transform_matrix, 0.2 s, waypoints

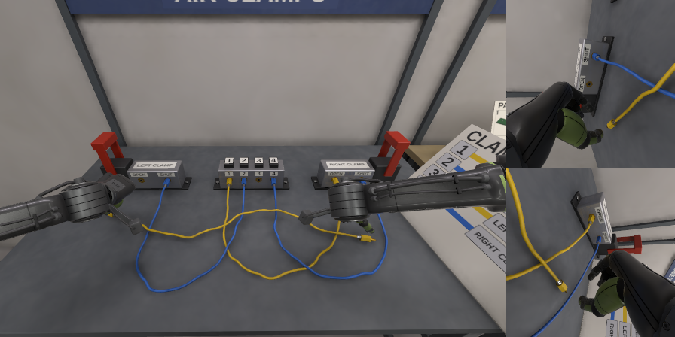R 479 -298 82, -9 -60 -79, 98 -18 3, 20, tips 15 22 124, 15 70 125, 6 44 74, -10 40 66, -21 39 60. L 542 386 83, 24 58 -78, -95 29 -7, 22, tips 15 -19 125, 15 -69 125, 7 -43 74, -10 -40 66, -21 -39 59. Base. Head 0 37. Camera 109 1 535, 79 0 -61, 0 -100 0
right matrix: 0.159 0.983 -0.088 0.479 0.779 -0.180 -0.600 -0.298 -0.606 0.027 -0.795 0.082; gripper: 0.020; thumb: 0.015 0.022 0.124; index: 0.015 0.070 0.125; middle: 0.006 0.044 0.074; ring: -0.010 0.040 0.066; little: -0.021 0.039 0.060
left matrix: -0.183 -0.954 0.236 0.542 -0.759 0.290 0.583 0.386 -0.624 -0.072 -0.778 0.083; gripper: 0.022; thumb: 0.015 -0.019 0.125; index: 0.015 -0.069 0.125; middle: 0.007 -0.043 0.074; ring: -0.010 -0.040 0.066; little: -0.021 -0.039 0.059
base: 0.000 0.000 0.000
head: -0.001 0.651

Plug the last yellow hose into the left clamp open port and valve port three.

right matrix: 0.165 0.974 -0.152 0.478 0.688 -0.225 -0.690 -0.311 -0.707 0.009 -0.707 0.080; gripper: 0.017; thumb: 0.015 0.023 0.124; middle: 0.006 0.044 0.073; ring: -0.010 0.040 0.065; little: -0.021 0.039 0.059
left matrix: -0.212 -0.942 0.261 0.553 -0.659 0.335 0.674 0.420 -0.722 -0.029 -0.691 0.081; gripper: 0.016; thumb: 0.016 -0.026 0.123; index: 0.015 -0.065 0.124; middle: 0.007 -0.043 0.073; ring: -0.010 -0.040 0.065
head: -0.015 0.656
